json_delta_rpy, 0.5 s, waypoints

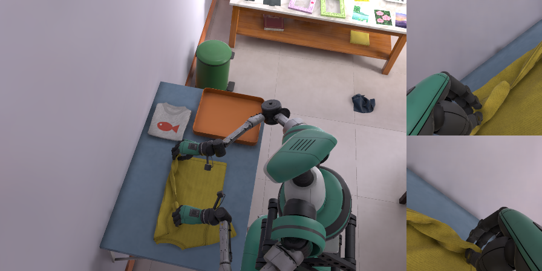R 629 -167 29, 48 2 -88, 88 0 48, 2, tips 16 40 122, 22 58 125, 4 57 126, -13 52 122, -27 54 109. L 547 118 29, 45 1 -89, -89 -1 -45, 0, tips 15 -43 123, 21 -56 126, 4 -53 124, -12 -49 121, -27 -51 109. Base. Camera 347 862 1705, 9 -57 -81, -98 -21 4

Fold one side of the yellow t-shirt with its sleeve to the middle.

{"right": {"position": {"x": -2.4, "y": 1.5, "z": 0.0}, "rotation": {"roll": -0.7, "pitch": 1.1, "yaw": -0.5}, "grip": 0.16, "thumb": {"thumb_x": -1.1, "thumb_y": -10.1, "thumb_z": 2.0}, "index": {"index_x": -1.2, "index_y": 5.2, "index_z": 0.3}, "middle": {"middle_x": -0.4, "middle_y": 6.2, "middle_z": -0.2}, "ring": {"ring_x": 0.0, "ring_y": 8.9, "ring_z": -1.0}, "little": {"little_x": -1.2, "little_y": 10.9, "little_z": 0.0}}, "left": {"position": {"x": -2.0, "y": -0.4, "z": 0.0}, "rotation": {"roll": 0.2, "pitch": 0.9, "yaw": 0.0}, "grip": 0.13, "thumb": {"thumb_x": 0.0, "thumb_y": 11.1, "thumb_z": 1.0}, "index": {"index_x": 0.1, "index_y": -6.0, "index_z": -1.0}, "middle": {"middle_x": 0.0, "middle_y": -9.2, "middle_z": 1.0}, "ring": {"ring_x": -0.2, "ring_y": -12.7, "ring_z": 0.3}, "little": {"little_x": -0.2, "little_y": -10.6, "little_z": -0.1}}}
